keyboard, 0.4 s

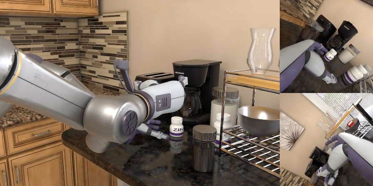R 51 133 670, -9 1 100, 100 -1 9, 61, tips 16 -6 137, 28 108 138, 6 36 98, -11 31 88. L 72 353 910, 95 25 18, 19 1 -98, 100, tips 17 6 137, 28 -109 138, 5 -110 138, -17 -110 134. Camera 413, 0 23 97, 100 0 0

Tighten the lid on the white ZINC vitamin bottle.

L> a3 f6 w50 e1 j2
